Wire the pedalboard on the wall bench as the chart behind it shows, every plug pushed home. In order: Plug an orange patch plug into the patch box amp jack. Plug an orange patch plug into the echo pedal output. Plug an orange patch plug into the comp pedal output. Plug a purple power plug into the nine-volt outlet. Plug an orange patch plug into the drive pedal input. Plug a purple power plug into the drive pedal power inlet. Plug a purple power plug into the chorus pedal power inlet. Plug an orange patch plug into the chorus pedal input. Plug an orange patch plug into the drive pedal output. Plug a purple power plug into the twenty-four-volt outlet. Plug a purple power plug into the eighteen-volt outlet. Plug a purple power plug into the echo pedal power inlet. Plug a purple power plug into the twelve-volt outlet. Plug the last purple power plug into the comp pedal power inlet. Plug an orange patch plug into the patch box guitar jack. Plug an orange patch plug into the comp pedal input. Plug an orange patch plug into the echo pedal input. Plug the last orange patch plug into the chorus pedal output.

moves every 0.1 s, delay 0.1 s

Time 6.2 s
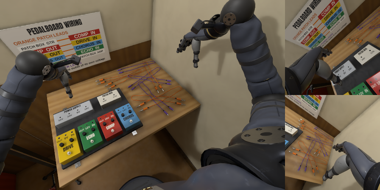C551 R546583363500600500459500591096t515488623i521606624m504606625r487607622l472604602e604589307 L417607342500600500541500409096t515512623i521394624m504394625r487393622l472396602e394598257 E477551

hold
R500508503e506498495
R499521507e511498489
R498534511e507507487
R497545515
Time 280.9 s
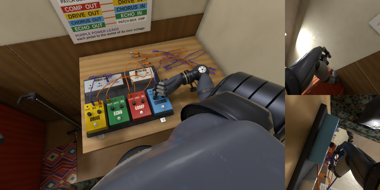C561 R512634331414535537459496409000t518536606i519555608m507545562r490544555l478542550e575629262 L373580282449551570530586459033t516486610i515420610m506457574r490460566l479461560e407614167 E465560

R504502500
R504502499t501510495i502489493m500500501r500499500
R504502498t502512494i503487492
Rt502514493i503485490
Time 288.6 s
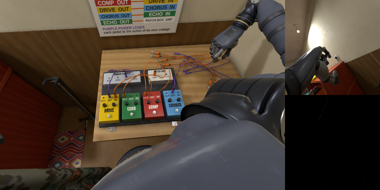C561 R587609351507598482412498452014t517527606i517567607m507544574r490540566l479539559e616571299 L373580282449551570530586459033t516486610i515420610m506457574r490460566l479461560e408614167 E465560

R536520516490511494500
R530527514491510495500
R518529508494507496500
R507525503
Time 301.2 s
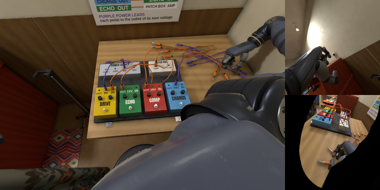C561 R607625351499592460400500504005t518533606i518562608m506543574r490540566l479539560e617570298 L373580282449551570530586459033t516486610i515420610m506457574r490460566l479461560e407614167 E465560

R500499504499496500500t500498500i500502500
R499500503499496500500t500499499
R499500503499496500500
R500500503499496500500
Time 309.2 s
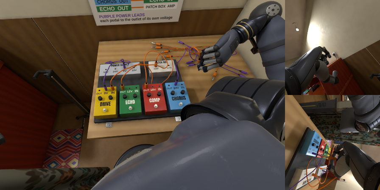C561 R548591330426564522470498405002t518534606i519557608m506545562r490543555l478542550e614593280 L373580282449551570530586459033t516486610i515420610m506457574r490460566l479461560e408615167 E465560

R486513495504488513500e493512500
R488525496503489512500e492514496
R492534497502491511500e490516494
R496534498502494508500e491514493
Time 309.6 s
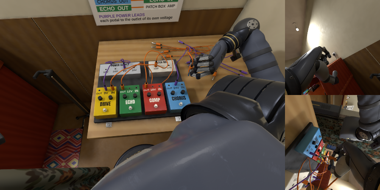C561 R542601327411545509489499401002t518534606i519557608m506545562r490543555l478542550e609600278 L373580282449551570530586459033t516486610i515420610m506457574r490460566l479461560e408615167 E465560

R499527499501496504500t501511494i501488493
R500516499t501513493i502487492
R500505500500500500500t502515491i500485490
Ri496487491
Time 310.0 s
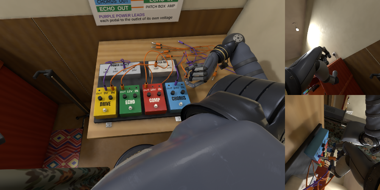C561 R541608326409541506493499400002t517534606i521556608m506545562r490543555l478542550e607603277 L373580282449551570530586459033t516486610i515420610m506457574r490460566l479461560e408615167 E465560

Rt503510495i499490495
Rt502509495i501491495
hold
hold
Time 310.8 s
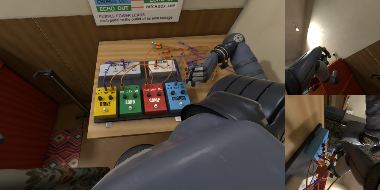C561 R541608326409541507492499400002t519534606i518557608m506545562r490543555l478542550e607603277 L373580282449551570530586459033t516486610i515420610m506457574r490460566l479461560e408615167 E465560

R499502500
R498505501
R498507502
R498507502
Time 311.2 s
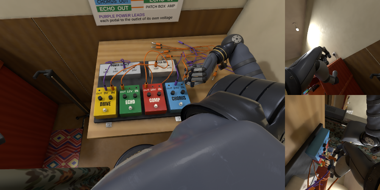C561 R540610327409541507492499400002t519534606i518557608m506545562r490543555l478542550e607604277 L373580282449551570530586459033t516486610i515420610m506457574r490460566l479461560e408615167 E465560

hold
R500501500
hold
hold
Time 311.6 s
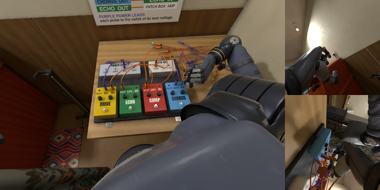C561 R540611327409541507492499400002t519534606i518557608m506545562r490543555l478542550e606604277 L373580282449551570530586459033t516486610i515420610m506457574r490460566l479461560e408615167 E465560

R500502500
R500504500
R500504500
R500503500
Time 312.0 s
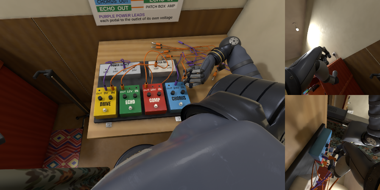C561 R540612327409541507492499400002t519534606i518557608m506545562r490543555l478542550e606604277 L373580282449551570530586459033t516486610i515420610m506457574r490460566l479461560e408615167 E465560

R500502500
hold
hold
R501501498
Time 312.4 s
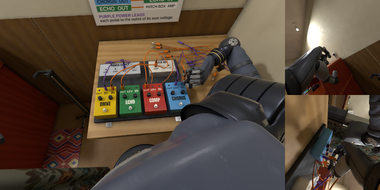C561 R540613327409541507492499400002t519534606i518557608m506545562r490543555l478542550e606605277 L373580282449551570530586459033t516486610i515420610m506457574r490460566l479461560e408615167 E465560

R503502497
R502504499
R500505502
R500505502t500509496
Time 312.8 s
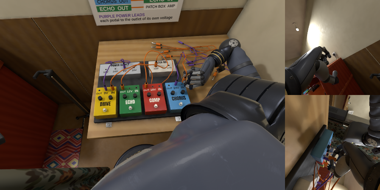C561 R541614327409541507492499400002t519534606i518557608m506545562r490543555l478542550e606605276 L373580282449551570530586459033t516486610i515420610m506457574r490460566l479461560e408615167 E465560

R500506501
R500507501t501511495i503488493e504496500
R500507502t502513494i503486492e506492501
R500507502t502515492i503485490e506492501
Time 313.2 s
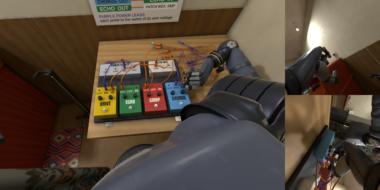C560 R541616327409541506493499400002t518534606i518557608m506545562r490543555l478542550e606604277 L373580283449551570530586459033t516486610i515420610m506457574r490460566l479461560e408615168 E465560

R500507502t502517491i504483489e505494501
R500509502t503518490i504481487e503497500
R500509502t503519489i504480486
R500510502
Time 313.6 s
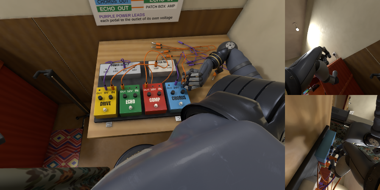C560 R541618328409541507493499400001t517535605i518557608m506545562r490543555l478542550e609602277 L373580283449551570530586459033t516486610i515420610m506457574r490460566l479461560e408615168 E465560

R500510502
R500509502
R500508502
R500507502
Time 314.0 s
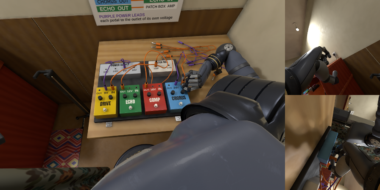C560 R541620328409541506493499400001t517535605i519557608m506545562r490543555l478542550e608602277 L373580283449551570530586459033t516486610i515420610m506457574r490460566l479461560e408615168 E465560

R500507502
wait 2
R500499502t502510495i502489494
R500493502t501500500i500499500
R500493502t499499500i500501500
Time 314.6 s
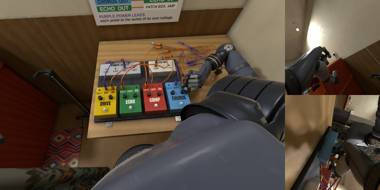C560 R541620328409542506492499400001t517535606i518557608m506545562r490543555l478542550e608602277 L373580283449551570530586459033t516486610i515420610m506457574r490460566l479461560e408615168 E465560

Rt499497501i500502500
Rt499496501i500502499
R500499500t499492500i499508499m500499503r500499502l500499501
R508498500t499486500i498518498m500499506r500498506l501498505
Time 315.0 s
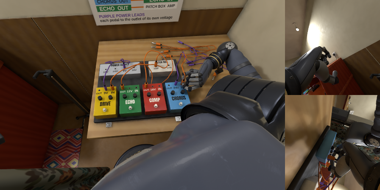C560 R541618328409542507492499400006t517532606i518561609m506545562r490543555l478542550e608602277 L373580282449551570530586459033t516486610i515420610m506457574r490460566l479461560e407614168 E465560

R516495499t498485503i497520502r500499504l500498504
R519488498500500495500t499490502i498513502m500500506r500498504l501498506
R517481498499500490500t499493502m500500506r500499505
R512475499499500487500i500500501l501499504e513478507
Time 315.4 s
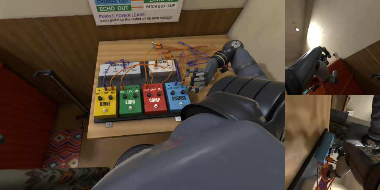C561 R547615327410544507492500400031t515517609i515580609m506544569r490541560l478540555e610600275 L373580282449551570530586459033t516486610i515420610m506457574r490460566l479461560e407614167 E465560

R507474499499500485500t500498501m500499503r500501503e513475511
R504475499498499483500r500500502
R502476500498500483500m500500501l500500501
R501477500499500484500
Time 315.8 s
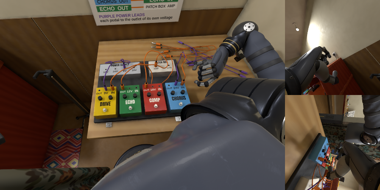C561 R551605327423563506492500400034t515513609i515581610m506543574r490541565l479539559e615590280 L373580282449551570530586459033t516486610i515420610m506457574r490460566l479461560e408615167 E465560

R500478500499500484500
R500479500498500484500
R500479500498500484500
R501479500499500483500
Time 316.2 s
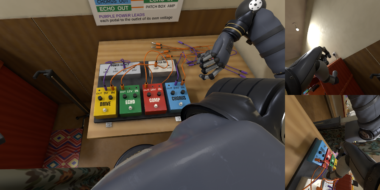C561 R552595327443582504492500400034t515513610i515580610m506544574r490540566l479539560e617579290 L373580282449551570530586459033t516486610i515420610m506457574r490460566l479461560e408615167 E465560

R500479500499500484500e501474521
R500483500498500487500e501474517
R500489500499500491500e501480510
R500494500500500495500e500488506
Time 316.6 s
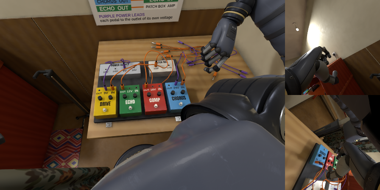C561 R553588327461592503492500400034t515513610i515580610m506544574r490540566l479539560e617571297 L373580282449551570530586459033t516486610i515420610m506457574r490460566l479461560e408614167 E465560

Re500495502
hold
hold
R500500500 L500500500
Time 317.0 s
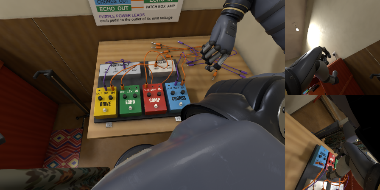C561 R553587327465594503492500400034t515513610i515580610m506544574r490540566l479539560e617568298 L373580282449551570530586459033t516486610i515420610m506457574r490460566l479461560e408615167 E465560

R500495500e500496500 L500495500e499496500
R500487500e500488500 L500487500e499487500
R500480500e500480500 L500480500e499480500
R500476499e500478501 L500475500e498477501
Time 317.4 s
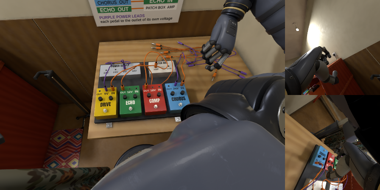C561 R553586327465594503492500400034t515513610i515580610m506544574r490540566l479539560e617566298 L373579282449551570530586459033t516486610i515420610m506457574r490460566l479461560e407613167 E465560

R500474499e500478501 L500473500e496476501
R500476500e500478501 L500475500e498477500
R500480501e500478500 L500480500e502479499
R500486500e501480498 L500487500e506483498
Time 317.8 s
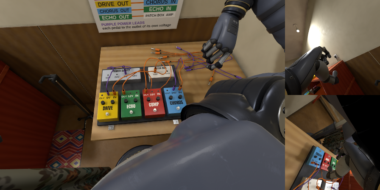C561 R553585327465594503492500400034t515513610i515580610m506544574r490540566l479539560e617566298 L373578283449551570530586459033t516486610i515420610m506457574r490460566l479461560e406613168 E465560

Le505492498
hold
L500500500
hold
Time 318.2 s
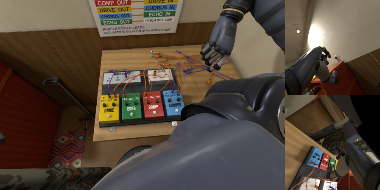C560 R553587327465594503492500400034t515513610i515580610m506544574r490540566l479539560e617568298 L373580283449551570530586459033t516486610i515420610m506457574r490460566l479461560e408615167 E465560

hold
hold
R500500501
R499502503499500500500
R499504505499499500500
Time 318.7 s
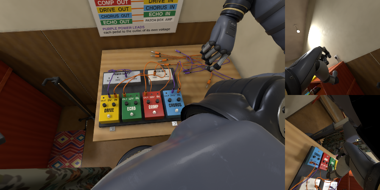C561 R553587327465594503492500400034t515513610i515580610m506544574r490540566l479539560e617568298 L373580283449551570530586459033t516486610i515420610m506457574r490460566l479461560e407614167 E465560

R498506507e497502506
R497507508499499500500e496503508
R497509511499498500500e496501509
R497512513499498499500e495499511
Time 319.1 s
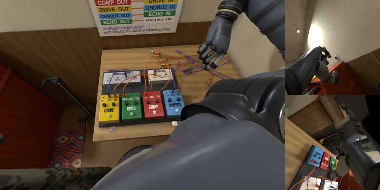C561 R552589330465594501494498400034t515513610i515580610m506544574r490540566l479539560e616568300 L373580283449551570530586459033t516486610i515420610m506457574r490460566l479461560e407614167 E465560

R497514514499498499500e494499512
R498515515499498498500e494499512
R499517517499498497500e493496514
R501519518500497496500e493495514
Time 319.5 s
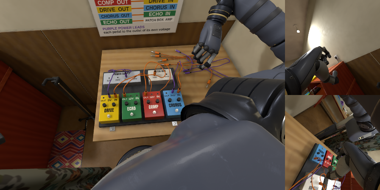C561 R551596336468595498497496400034t515513610i515580610m506544574r490540566l479539560e614567305 L373580283449551570530586459033t516486610i515420610m506457574r490460566l479461560e407614167 E465560

R503520518500497495500e493496513
R506520519500498494500e493494513
R509520519501498493500e493491513
R514520519501498492500e494491511
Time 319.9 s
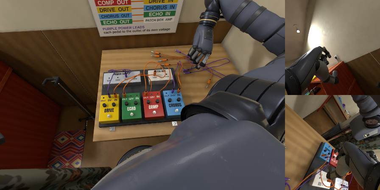C561 R553605345476597496501496400034t515513610i515580610m506544574r490540566l479539560e610565312 L373580282449551570530586459033t516486610i515420610m506457574r490460566l479461560e408614167 E465560

R519519519501498491500e493488512
R524518519502499489500e494486510
R529516518502499488500e495486507
R533513517502499488500
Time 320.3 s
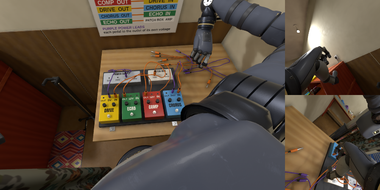C561 R565614354493600497503497400034t515513610i515580610m506544574r490540566l479539560e607557317 L373580282449551570530586459033t516486610i515420610m506457574r490460566l479461560e407614167 E465560

R538510515502500488500
R542507513502500487500e498487502 Le501500500
R545504511501501487500e498481503
R551499510502501486500e499478500 Le502500500
